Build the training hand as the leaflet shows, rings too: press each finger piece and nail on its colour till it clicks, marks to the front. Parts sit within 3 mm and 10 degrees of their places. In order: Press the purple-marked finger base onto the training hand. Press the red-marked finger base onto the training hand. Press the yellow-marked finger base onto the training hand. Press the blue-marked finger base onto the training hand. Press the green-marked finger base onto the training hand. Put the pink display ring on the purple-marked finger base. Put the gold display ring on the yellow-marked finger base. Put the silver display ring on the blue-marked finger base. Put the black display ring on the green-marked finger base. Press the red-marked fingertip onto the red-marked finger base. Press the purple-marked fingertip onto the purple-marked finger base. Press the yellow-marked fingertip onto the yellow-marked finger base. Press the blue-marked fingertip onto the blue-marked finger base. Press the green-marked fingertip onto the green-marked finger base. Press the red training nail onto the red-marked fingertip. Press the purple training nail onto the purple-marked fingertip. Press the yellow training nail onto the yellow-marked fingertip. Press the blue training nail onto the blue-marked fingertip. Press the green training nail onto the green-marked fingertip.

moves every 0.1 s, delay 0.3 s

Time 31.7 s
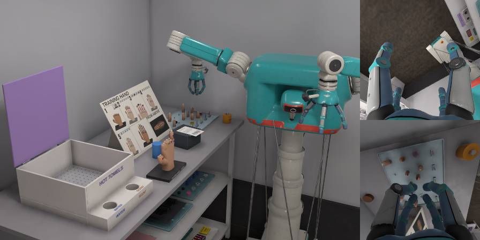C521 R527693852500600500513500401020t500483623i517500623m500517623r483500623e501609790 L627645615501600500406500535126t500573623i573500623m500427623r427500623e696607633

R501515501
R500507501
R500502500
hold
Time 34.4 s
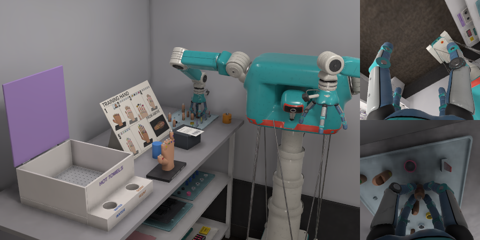C521 R530724854500600500514500401022t500482623i517500623m500517623r483500623e503631799 L627645615501600500406500535126t500573623i573500623m500427623r427500623e696607633

Rt500509495i485500491m500485491r515500491
Rt500515491i477500485m500477485r523500485
R500496500t500516490i476500485m500477485r524500484
R500488500t500515491r523500485
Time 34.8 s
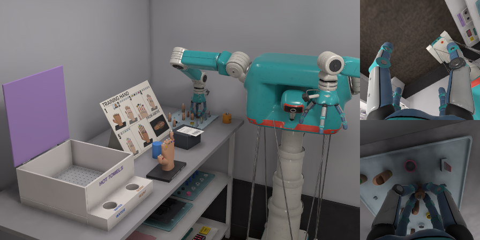C521 R530724854500600500514500401016t500485624i515500624m500514624r485500624e503631799 L627645615501600500406500535126t500573623i573500623m500427623r427500623e696607633

R501478501i477500486
R500470501
R495465496500502500500
R486464488500504500500
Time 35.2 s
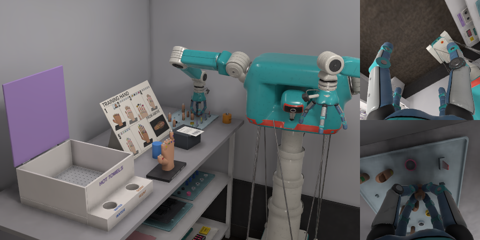C521 R530722854500600500514500401014t500486622i514500623m500513623r486500623e503629799 L627645615501600500406500535126t500573623i573500623m500427623r427500623e696607633

R479468477499507500500
R474476466499509500500
R474482458500510500500e499456469
R478485453500510500500
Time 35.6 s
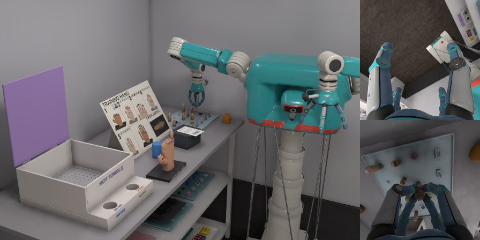C521 R526706850500600500510500400014t500486622i514500623m500513623r486500623e501618794 L627645615501600500406500535126t500573623i573500623m500427623r427500623e696606633

R482487451499511499500
R485488449499512499500e505469465
R488489449499512500500e506473463
R488489449499513500500e510474465
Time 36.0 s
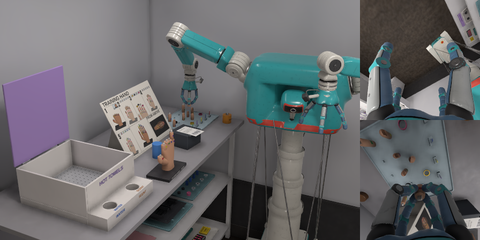C521 R516699834499600501496501400014t500486622i514500623m500513623r487500623e501599781 L627645615501600500406500535126t500573623i573500623m500427623r427500623e696606633

R489489448499513500500
R490489449500513500500
R489489449500514499500
R489489448499515499500
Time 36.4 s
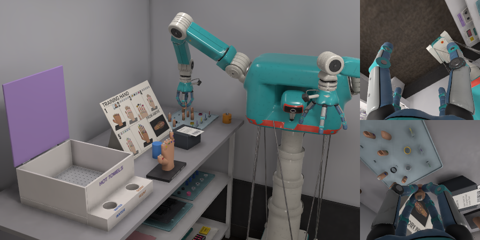C521 R510695808499600500475500403014t500486622i514500623m500513623r487500623e504585765 L627645615501600500406500535126t500573623i573500623m500427623r427500623e696607633

R489489448499515500500
R489489448499515500500
R490489448499515500500
R490489448499515500500
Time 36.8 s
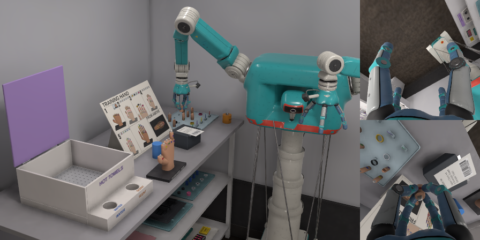C521 R505690786500600501455501411013t500486622i514500623m500513622r487500622e511577748 L627645615501600500406500535126t500573623i573500623m500427623r427500623e696607633

R490489448499515500500
R489489449499515500500e529506454
R489489449499515499500e531508458
R490489449499515499500e532511462
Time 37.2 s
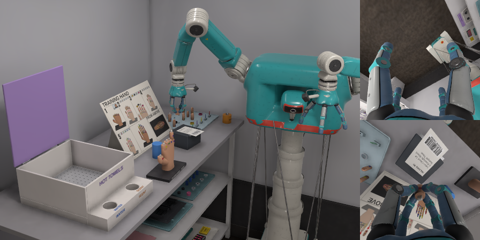C521 R500686762499600501437500423014t500486622i514500623m500513622r487500622e521575725 L627645615501600500406500535126t500573623i573500623m500427623r427500623e696607633

R490490449499514500500e532514465
R490489448500514500500e531515470
R490489449500514500500
R490489449499513500500
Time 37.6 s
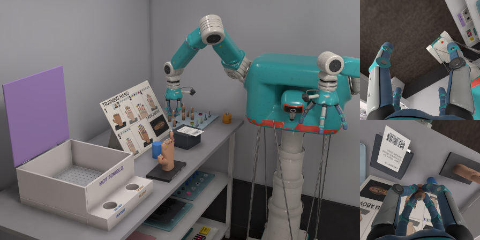C521 R495682739500600501421501439014t500486622i514500623m500513622r487500622e535579706 L627645615501600500406500535126t500573623i573500623m500427623r427500623e696607633

R490489449499513500500
R490489449499513500500
R489489449499512500500e514525482
R489489449500511500500i477499485r522499486e512536479
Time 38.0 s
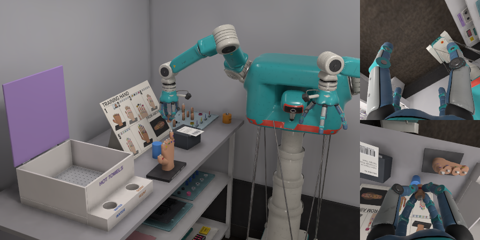C521 R491678719500600501412500453014t500486622i514500623m500513622r487500622e549586693 L627645615501600500406500535126t500573623i573500623m500427623r427500623e696607633

R490493450500510500500e508540480
R490498450499509500500e500532487
R492511461499507500500e496529491
R496530479499504500500e495535491
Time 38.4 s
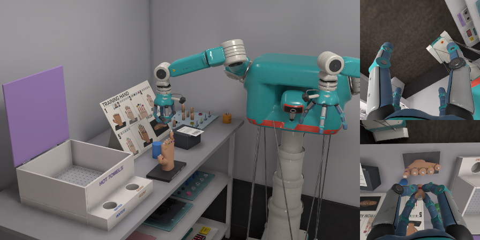C521 R486674693500600502404500472014t500486622i514500623m500513622r487500622e556598685 L627645615501600500406500535126t500573623i573500623m500427623r427500623e696607633

R498539492499502500500
R499536499m501479487r522499487
R500527501
R501518502
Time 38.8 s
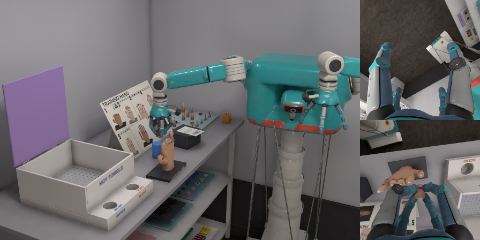C521 R483683679500600502402500480014t500486622i514500623m500513622r487500622e555613680 L627645615501600500406500535126t500573623i573500623m500427623r427500623e696607633

R501509501
R501504501
hold
R500498501
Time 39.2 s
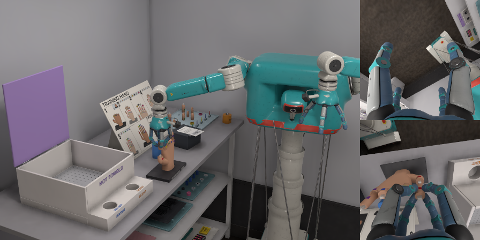C521 R483694679500600501402500481014t500486622i514500623m500513622r487500623e554621679 L627645615501600500406500535126t500573623i573500623m500427623r427500623e696607633

hold
hold
R500499501500501500500
R500501502500502499500
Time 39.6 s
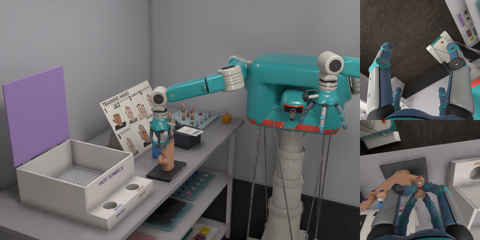C521 R483694679500600501402500481014t500486622i514500623m500513622r487500623e554622679 L627645615501600500406500535126t500573623i573500623m500427623r427500623e696606633

R499503502500503499500
R499503501499503499500
R499503501499503499500
R500503502499504499500
